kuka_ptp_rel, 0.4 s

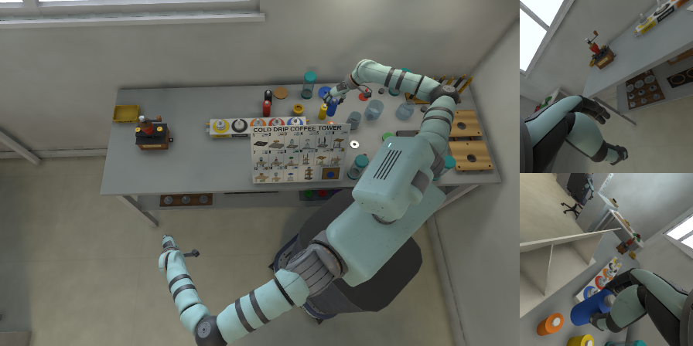R joints 29 79 -36 93 125 -62 -31, 449 -379 237, -1 0 -100, 58 81 0, 32, tips 13 18 104, 18 62 105, 3 63 105. L joints 14 80 -38 89 85 -31 12, 435 491 141, 0 0 -100, -99 13 0, 51, tips 13 -8 105, 18 -71 106, 4 -71 105. Torso joints 350. Base. Camera 28 403 1419, 30 -26 -92, -67 -75 -1

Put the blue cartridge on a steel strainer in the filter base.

R: PTP_REL {A1 14.06, A2 -15.34, A3 -7.59, A4 -11.39, A5 -12.50, A6 -0.74, A7 12.32}
R: GRIP(17.4)
L: PTP_REL {A1 -0.08, A2 0.09, A3 0.02, A4 0.15, A5 -0.14, A6 0.05, A7 0.17}
